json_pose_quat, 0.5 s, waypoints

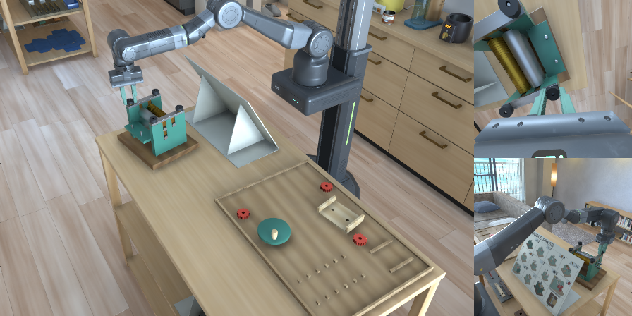R 805 -125 182, 0 0 -100, 99 -16 0, 25. Base. Camera 1239 1306 1073, -41 -66 -63, -85 53 0
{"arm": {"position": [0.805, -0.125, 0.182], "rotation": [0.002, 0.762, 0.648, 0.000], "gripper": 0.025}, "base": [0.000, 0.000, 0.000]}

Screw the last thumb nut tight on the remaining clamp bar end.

{"arm": {"position": [0.804, -0.125, 0.181], "rotation": [0.002, 0.993, 0.120, -0.002], "gripper": 0.017}}
